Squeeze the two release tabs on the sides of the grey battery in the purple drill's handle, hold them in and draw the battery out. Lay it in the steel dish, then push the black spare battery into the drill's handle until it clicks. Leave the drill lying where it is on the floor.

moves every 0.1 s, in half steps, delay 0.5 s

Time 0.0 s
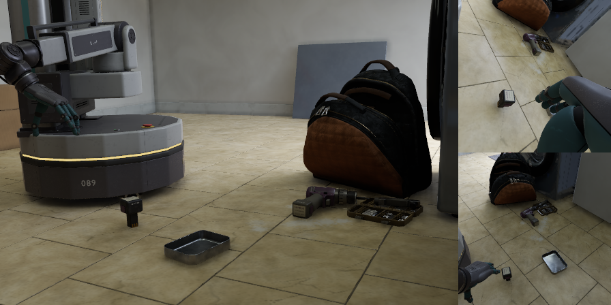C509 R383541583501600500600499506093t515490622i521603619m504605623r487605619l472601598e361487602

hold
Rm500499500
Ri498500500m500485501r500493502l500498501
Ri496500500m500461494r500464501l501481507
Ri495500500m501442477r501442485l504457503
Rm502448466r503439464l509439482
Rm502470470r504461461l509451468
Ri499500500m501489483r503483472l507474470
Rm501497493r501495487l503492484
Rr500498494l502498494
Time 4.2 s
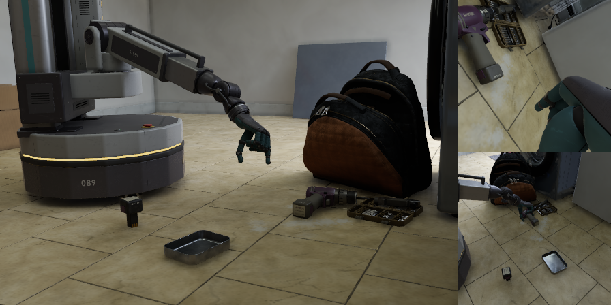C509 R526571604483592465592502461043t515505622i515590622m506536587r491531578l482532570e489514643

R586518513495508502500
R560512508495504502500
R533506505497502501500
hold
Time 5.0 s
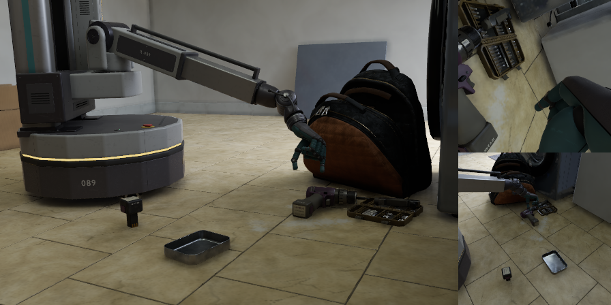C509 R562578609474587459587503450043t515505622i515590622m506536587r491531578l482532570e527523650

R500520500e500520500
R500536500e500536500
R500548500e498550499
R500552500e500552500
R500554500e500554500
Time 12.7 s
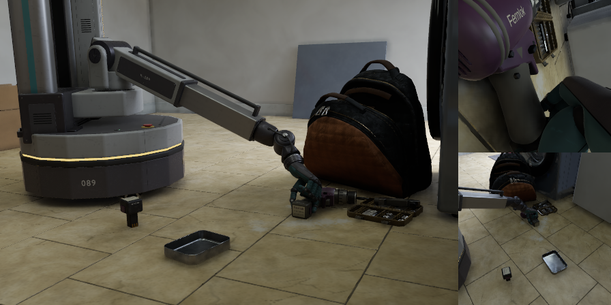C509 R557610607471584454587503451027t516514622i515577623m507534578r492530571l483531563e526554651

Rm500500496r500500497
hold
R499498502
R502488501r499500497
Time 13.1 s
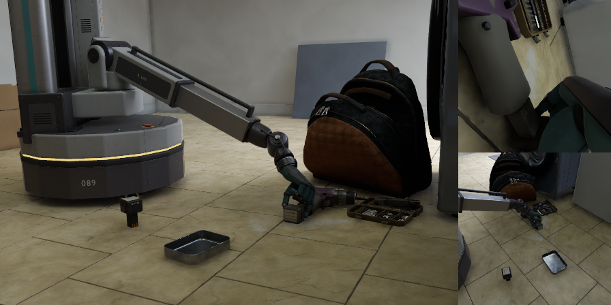C509 R550610596470585457585503447026t516514622i515576623m507533575r492529568l483531560e519553641

R500472500
R495448496
R487430490500498500500
R467436475500494500500
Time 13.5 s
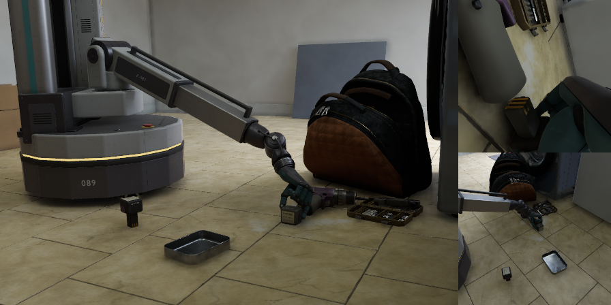C509 R548610594470585457585503447026t515514622i515576623m507533570r492529565l483531557e518553639

R442456458499490502500
R424478444497486501500
R414492435497484501500
R411498434499484502500
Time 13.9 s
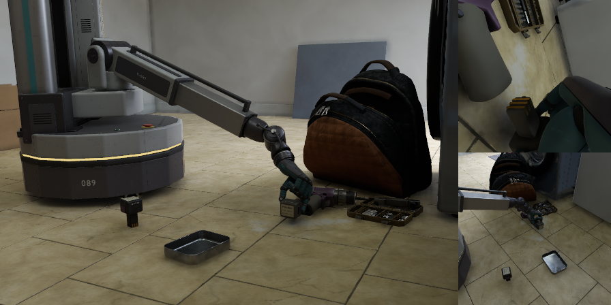C509 R548602593471585457585503447026t515514622i515576623m507533570r492528564l483531557e518548639

R411498434499484502500
R409496433497482501500
R411496434498482499500
R411496434497484501500t501514498
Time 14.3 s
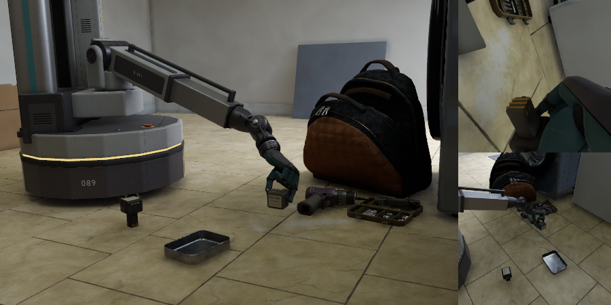C509 R533594582475585453590503456026t515514622i515576623m507533570r492528564l483531557e501540629

R411498434497484501500
R409498433497484501500
R410496431499484502500
R413496435499482502500
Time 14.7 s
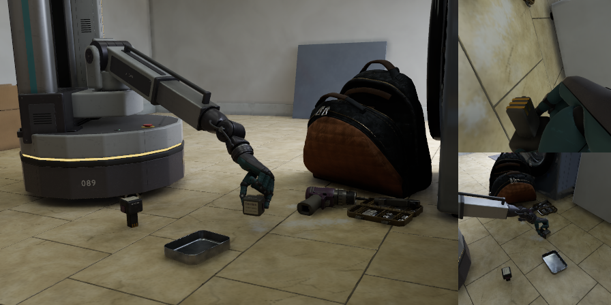C509 R517594570480585451594502466026t515514622i515576623m507533570r492528564l483531557e486539620

R414498435497482501500
R428502445497486501500
R444508459499490502500
R467518475
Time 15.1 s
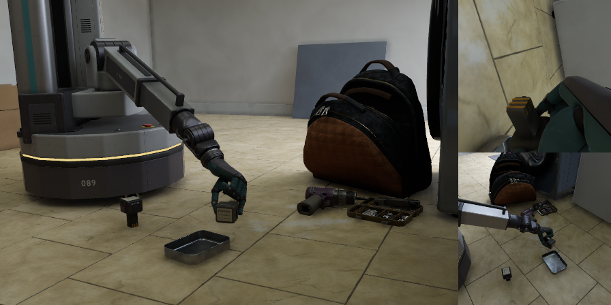C509 R496594554487584448598502478026t516514622i515576623m507533570r492528564l483531557e463539603

R487526490500498500500
R498524499
R499516502
hold
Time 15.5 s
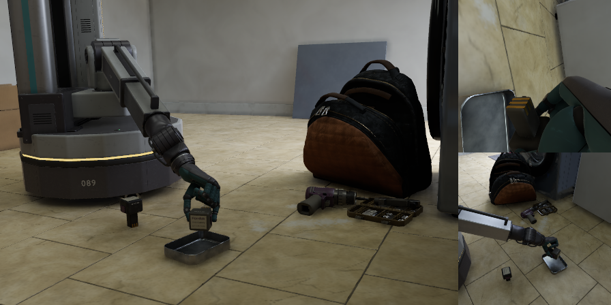C509 R483594543492584446599502488026t516514622i515576623m507533570r492528564l483531557e450539593

hold
R502498501
hold
hold
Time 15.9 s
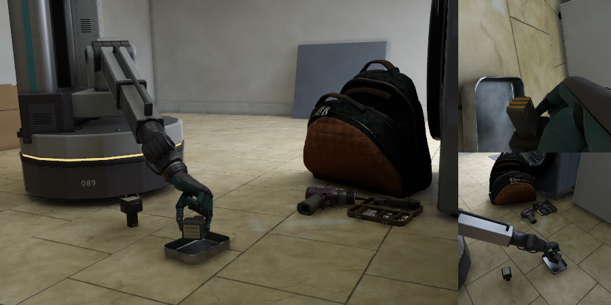C509 R480599541493584446599502489026t516514622i515576623m507533570r492528564l483531557e446544589

R500498500
R501508498
R504524495
R506534496
R505534498
R502528501
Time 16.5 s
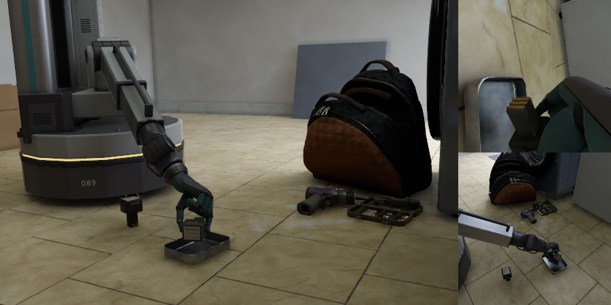C509 R480599541493584446599502489026t516514622i515576623m507533570r492528564l483531557e446544589

R499520502
R500512500
R500506500
R500506500t501507499i501493499r500500499l501500500
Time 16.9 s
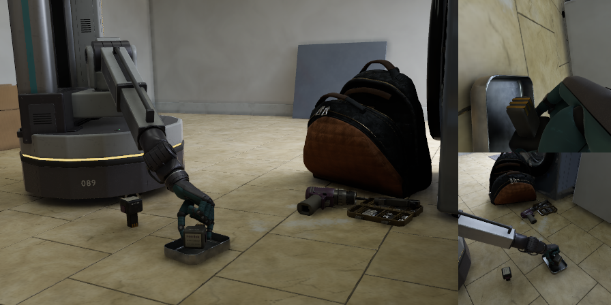C509 R481605540493584446599502489026t516514622i515576623m507533570r492528564l483531557e447548588

Rt501500500i501500500r500500501l501500500
Rt500499500i500501500r499500500l500500501
Rr499500500l500500501
Rt500499500i500501500r500500499
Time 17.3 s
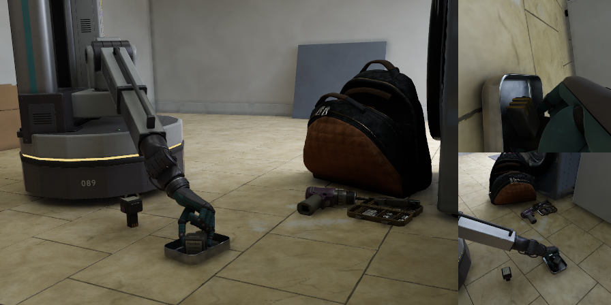C509 R481609541493584446599502489026t516514622i515576623m507533570r492528564l483531557e447553588

Rt500498500l501500500
Rt501495500i501505500m500500501r501500500
Rt500492499i500510499m500501504r500501506l500501504
Rt500494499m499502513l500500506
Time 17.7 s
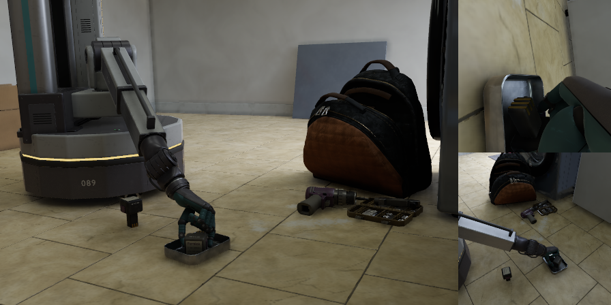C509 R481609541493584446599502489028t515512622i515578623m507533570r492528565l483531557e447553588

Rt499499500i499504500m499503512l500501510
Rt500502500m500503509r499502508l500501509
Rt500503500m500502506
Ri500499500r499501503l500501505
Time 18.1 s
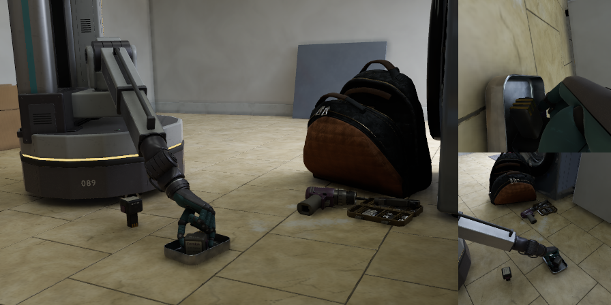C509 R481609541493584446599502489033t516509622i516581623m507533570r492528565l483531557e447553588

Rr500501502
hold
Rm500500501
hold
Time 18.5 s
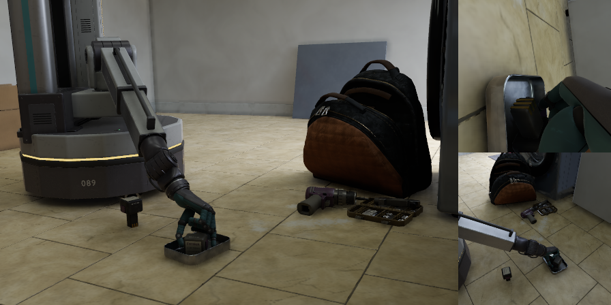C509 R481609541493584446599502489041t515506622i515588622m506536583r492530575l482531567e447553588

R500492500
R500480500
R499460502
R497438503500498500500
R486426513502494501500t499499500i500502500
R470430531504488500500t499497500i500503500
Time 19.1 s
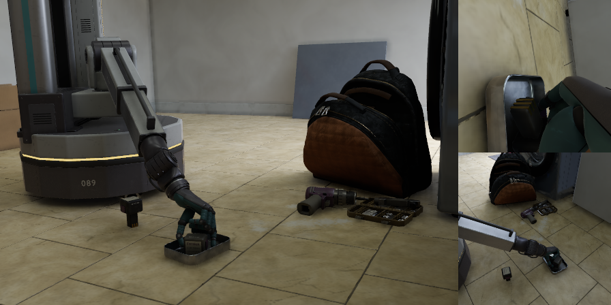C509 R481609541493584446599502489039t515508622i515587622m506536587r492532578l482532570e447553588

R451446549504480500500
R437464562507472499500t500498500
R429480570509470499500
R426488571510470502500
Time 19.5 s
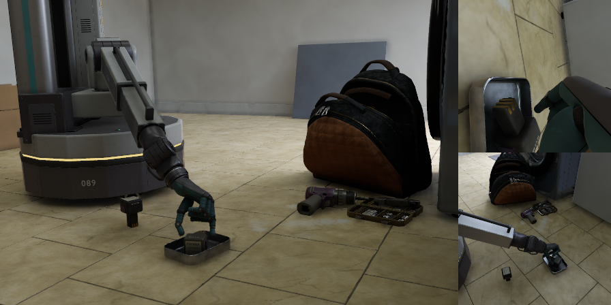C509 R479598542494584446600502491039t515508622i515587622m506536587r492532578l482532570e445543589

R424490572510468502500
R426490573510468502500
R426490573510468502500
R426490571511468505500
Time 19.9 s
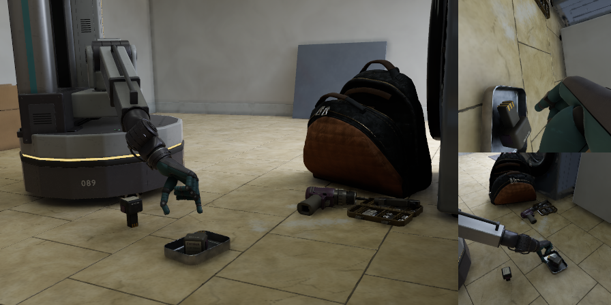C509 R470590552502586449600501506043t515505622i515590622m506536587r492532578l482532570e435535594

R426490571511468505500
R426490571511468505500
R428490572511468505500
R428490572510468507500
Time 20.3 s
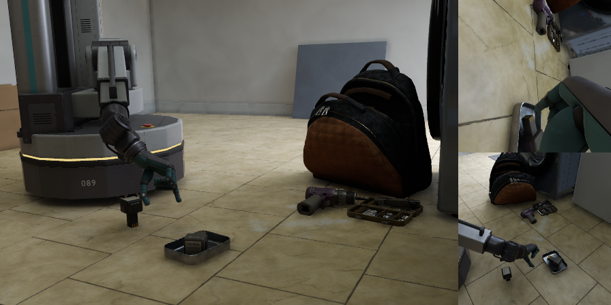C509 R453587569514589456595501531043t515505622i515590622m506536587r492532578l482532570e416531602

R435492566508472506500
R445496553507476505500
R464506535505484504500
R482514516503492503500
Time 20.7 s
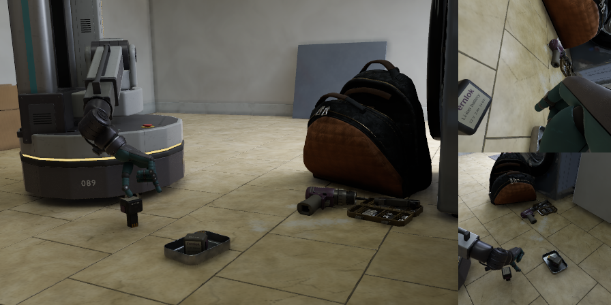C509 R438584584520592466586500552043t515505622i515590622m506536587r492532578l482532570e403527607

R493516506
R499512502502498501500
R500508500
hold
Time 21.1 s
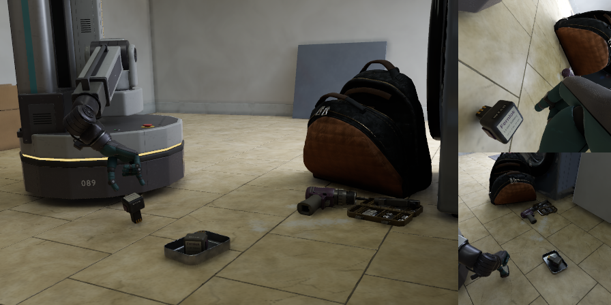C509 R427583595523593473576500565043t515505622i515590622m506536587r492532578l482532570e395526611

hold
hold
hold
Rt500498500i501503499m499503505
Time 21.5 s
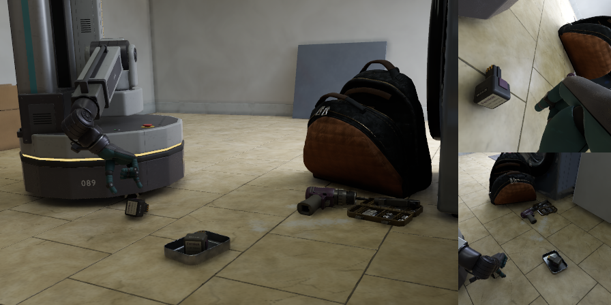C509 R426586596523594474575500566043t515505622i515590622m506536587r492532578l482532570e395528611

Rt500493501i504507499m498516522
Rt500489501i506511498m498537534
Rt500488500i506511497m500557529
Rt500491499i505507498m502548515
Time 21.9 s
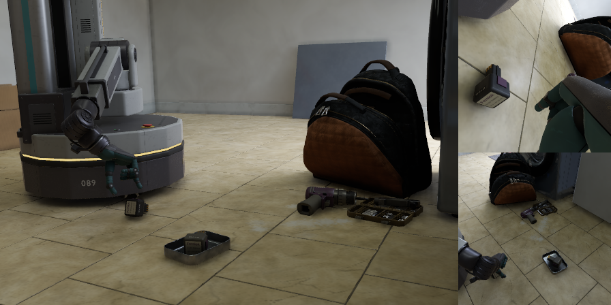C509 R426586596523594474575500566043t515505622i515590622m506536587r492532578l482532570e395528611

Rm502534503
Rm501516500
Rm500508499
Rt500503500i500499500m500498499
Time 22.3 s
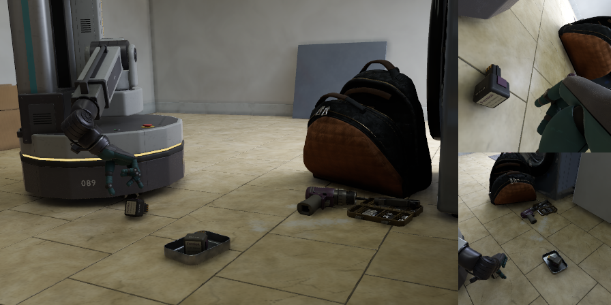C509 R426586596523594474575500566067t515497623i520598621m504560615r492532578l482532570e395528611

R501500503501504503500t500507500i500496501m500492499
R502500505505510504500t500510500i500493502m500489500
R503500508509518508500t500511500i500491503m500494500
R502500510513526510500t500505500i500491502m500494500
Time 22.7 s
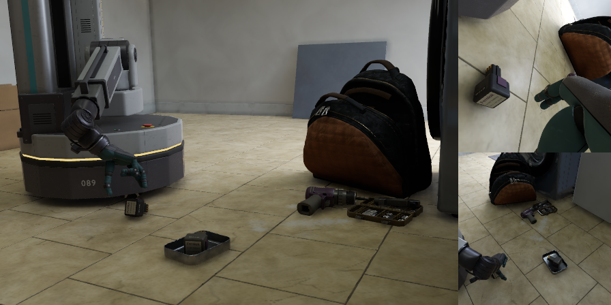C509 R426586596523594474575500566093t515490622i523603619m506603623r492532578l482532570e395528611

R503502512515530511500t500505500i500493502m500496500
R503502514518530510500t500502500i500495501m500498500r500500499
R503502512518530508500t500508500i500495501m500496500r500499497l500500498
R503502512518530508500t500501500i501500500m500499500r500500499l500501501
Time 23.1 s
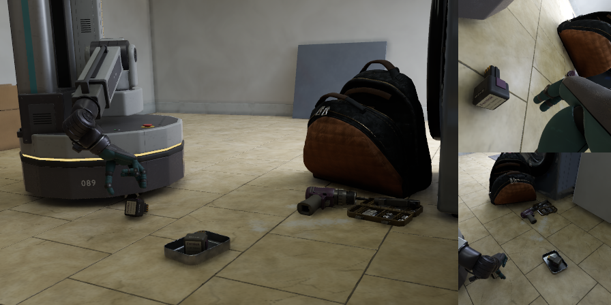C509 R426587597518595476579500561081t515500622i523597621m506595623r492532578l482532570e396528612

R503502512518532508500t500502500i500499500m500498500l500500501
R502502512519532506500t500498500i500502499m500501500r500500501
R502502512520530504500i500501500l500500501
R501502513520530504500
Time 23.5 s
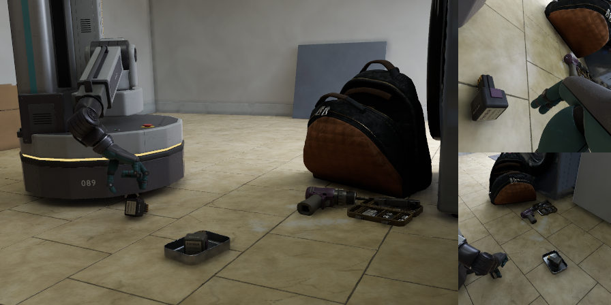C509 R426587600507599486590500543070t515505622i523589623m506591623r492531578l482532570e397527615

R501502513520530504500i500501500
R499504513519530502500
R500504511520532500500
R500502511520530500500
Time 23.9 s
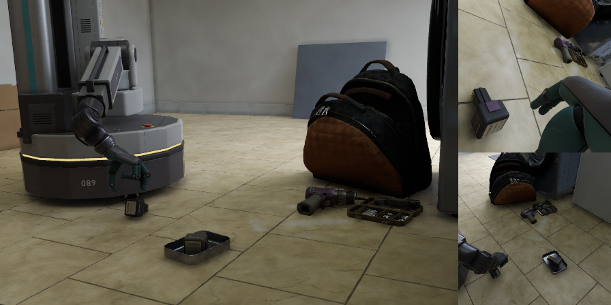C509 R426588603501600499598500521069t515506622i524589623m506590623r492531578l482532570e398528617

R500502511520530498500
R499504513520530498500
R499504513519530495500
R499504513518530494500
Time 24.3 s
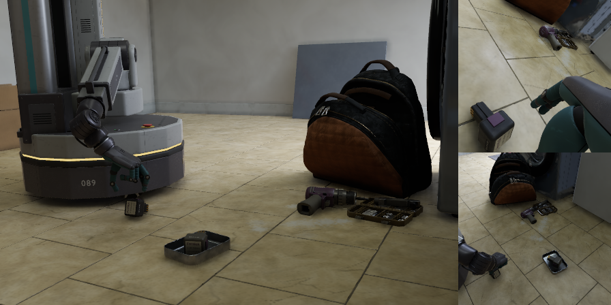C509 R426588606500599512600500502070t515505622i524590623m506590623r492531578l482532571e397529618

R500506511515524495500
R499508508512518498500
R498514504507510499500
R499518502503504499500
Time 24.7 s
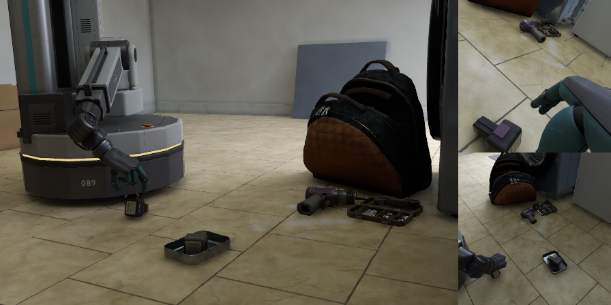C509 R426589608505596526598500480070t515505622i524590623m506590623r492531578l482532571e395531620

R500514500
R500508500
hold
hold
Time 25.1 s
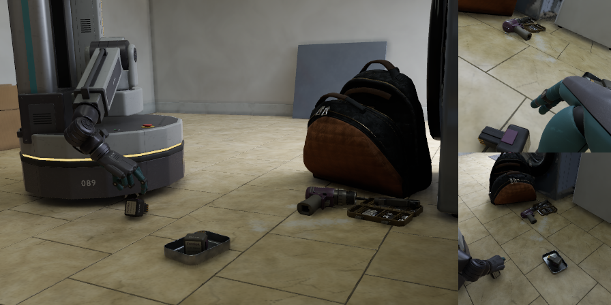C509 R426591611513593535593500464070t515505622i524590623m506590623r492531578l482532571e392534623

R500502500m500499500
R500516500t500501500
R501532503t500506500i500497500m500496500r500499498l501500499
R502542505t500502500i500498500m500497500r500500499l501500500
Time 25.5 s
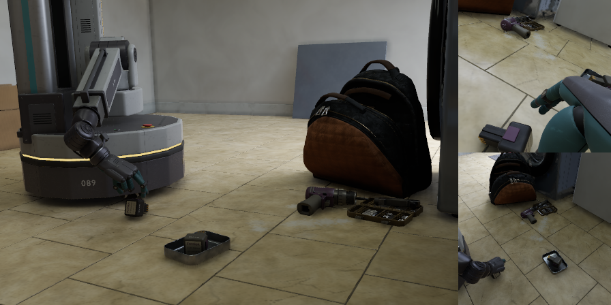C509 R426593611514593535593500464070t515505622i524590623m506590623r492531578l482532571e392536623

R503542508t500503500
R503536508t500507500i500497501m500495500r500500498l501500499
R503528508t500501500i500495500m500497500r499500500l500501501
R502518505t500502500m500497500
R501510503i500499500l500500501
